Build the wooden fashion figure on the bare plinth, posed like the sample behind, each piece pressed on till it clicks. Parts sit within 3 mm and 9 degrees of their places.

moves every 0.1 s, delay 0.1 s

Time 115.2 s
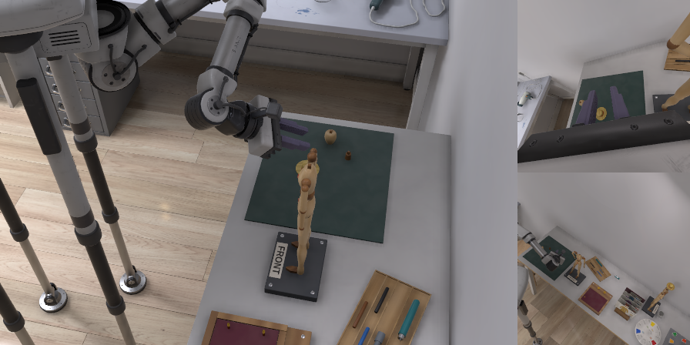C547 R522719474579557522508525404025e489658546

R517530540491496506500
R517531539491496506500
R518532538491495506500
R519533537491495506500
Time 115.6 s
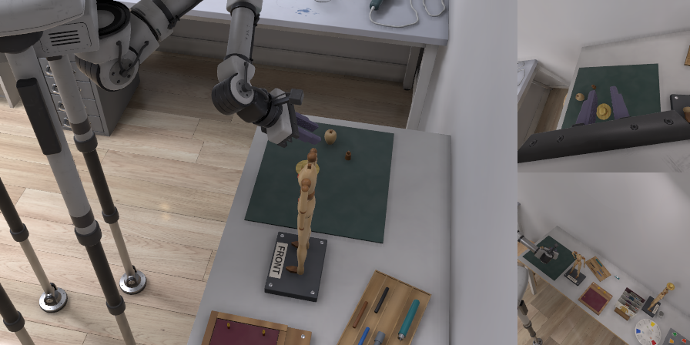C547 R530732491573566518513513402025e481669566

R520533535492496506500
R521534534492496506500
R521535530493496506500e484523520
R520534525494496505500e489519514
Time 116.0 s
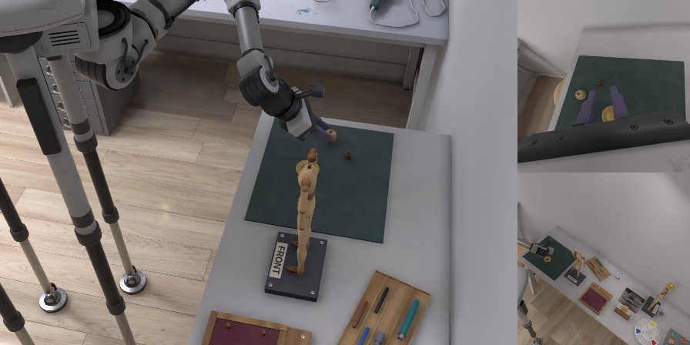C547 R538747505565574515519503402025e472679578

R517528517
R513522510
R509515504
R506509502
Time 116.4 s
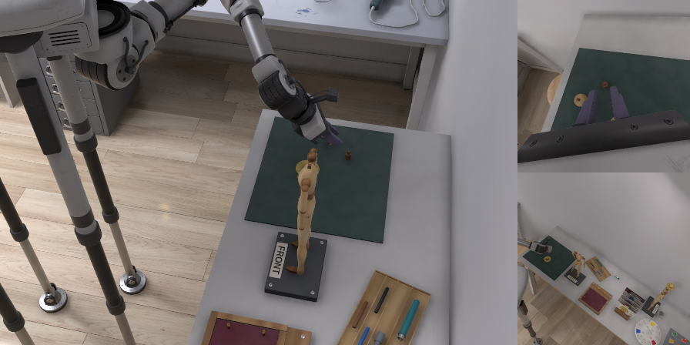C547 R544757510563576514520501402025e471685580

R503505501
R502502500
hold
hold
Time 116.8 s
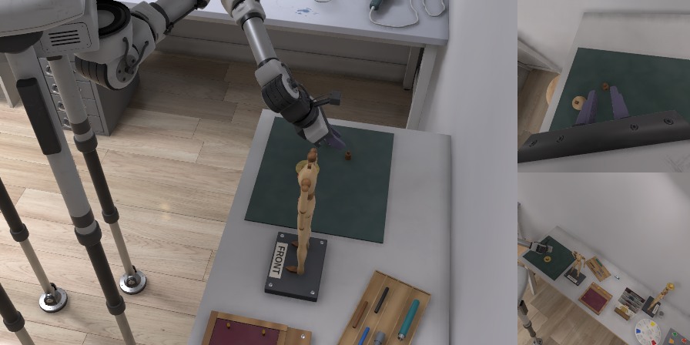C547 R545758510564576514520501402025e472686580

hold
R505509501499499500508
R511518502
R514523503
R514523503500500501500
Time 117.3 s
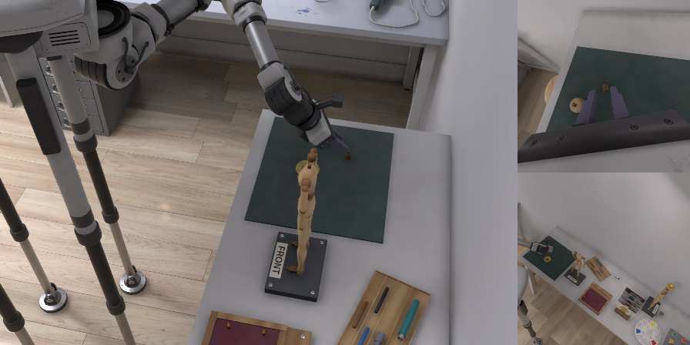C547 R548763511563576514521500402031e473690579

R512519502
R509514502
R505508501e504502499
R502504500
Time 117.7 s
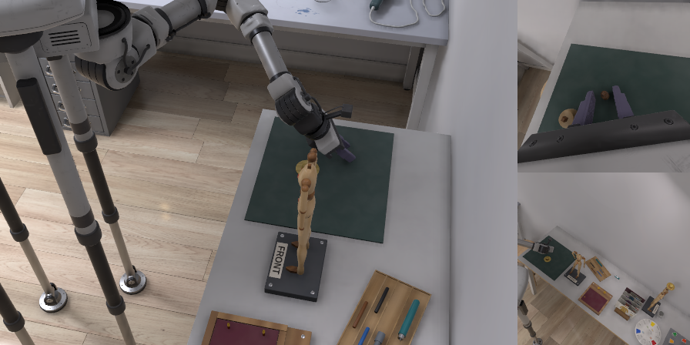C547 R552770512563577514521500402033e475694578

R501501500
hold
hold
R500500500500500500467
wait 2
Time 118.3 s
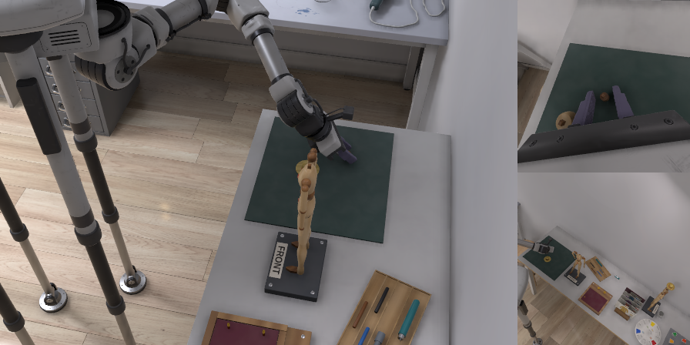C547 R553771512563577514521500402033e475694578

hold
hold
hold
hold
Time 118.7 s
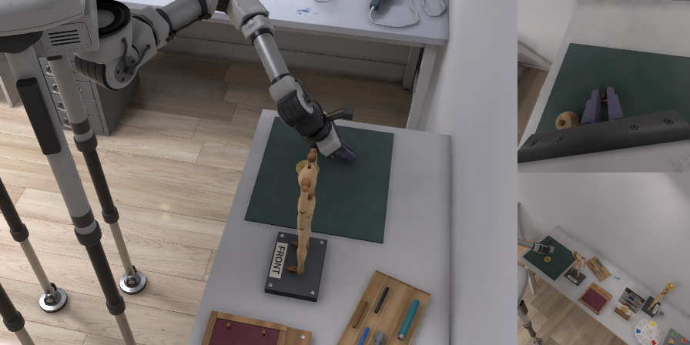C547 R553771512563577514521500402013e475694578

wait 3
R500495500
R499488499
R496477497
R491469492
R483463484e501477496
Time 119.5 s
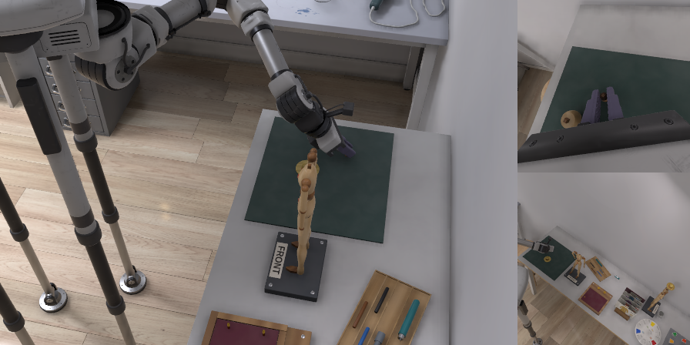C547 R552764511563577514521500402013e474689578

R475461476e503476494
R473461471e507476489
R473461470500502500500
R474462468500507502500
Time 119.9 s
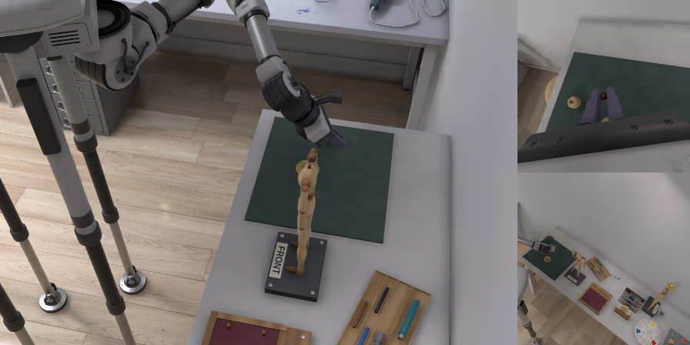C547 R542748501563577513521500402013e476679575

R475462466500513504500
R477463465501519505500
R479463465501522504500
R480463465500523504500
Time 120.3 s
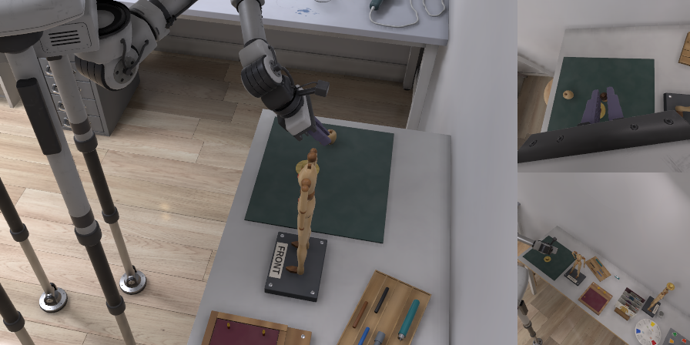C547 R532732486560580501500502400013e476671572

R480463464499524503500
R482462463499524502500
R483462462499524501500
R484462462499524500500
